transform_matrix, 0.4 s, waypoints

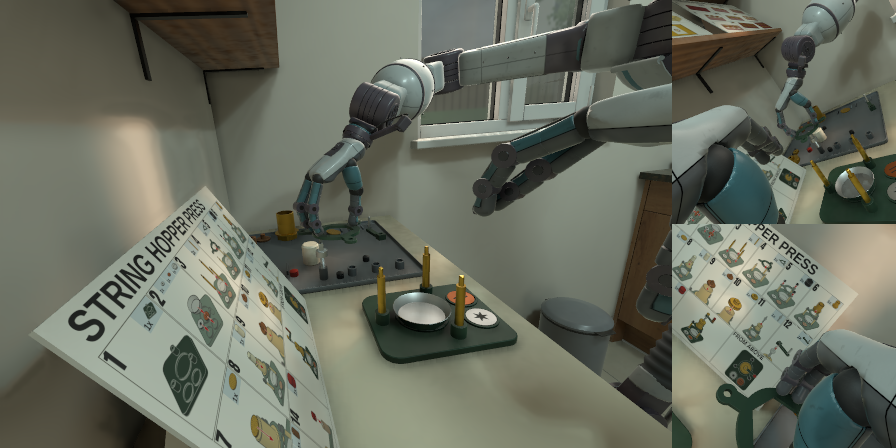R 736 -162 161, 2 2 -100, 92 40 2, 66, tips 18 15 153, 34 100 155, 9 103 155. L 536 192 234, 26 -36 -90, -51 73 -45, 119, tips 21 14 152, 30 -130 154, 6 -130 154. Base. Camera 742 435 344, -1 -95 -30, -100 4 -7
right matrix: -0.398 0.917 0.015 0.736 0.917 0.397 0.024 -0.162 0.016 0.024 -1.000 0.161; gripper: 0.066; thumb: 0.018 0.015 0.153; index: 0.034 0.100 0.155; middle: 0.009 0.103 0.155
left matrix: -0.819 -0.513 0.258 0.536 -0.574 0.734 -0.363 0.192 -0.003 -0.445 -0.895 0.234; gripper: 0.119; thumb: 0.021 0.014 0.152; index: 0.030 -0.130 0.154; middle: 0.006 -0.130 0.154
base: 0.000 0.000 0.000

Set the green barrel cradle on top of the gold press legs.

right matrix: -0.613 0.790 0.001 0.630 0.790 0.613 0.004 -0.061 0.002 0.004 -1.000 0.164; gripper: 0.051; thumb: 0.023 0.046 0.148; index: 0.033 0.086 0.153; middle: 0.008 0.087 0.151
left matrix: -0.818 -0.513 0.258 0.536 -0.575 0.733 -0.363 0.192 -0.003 -0.446 -0.895 0.234; thumb: 0.021 0.013 0.152
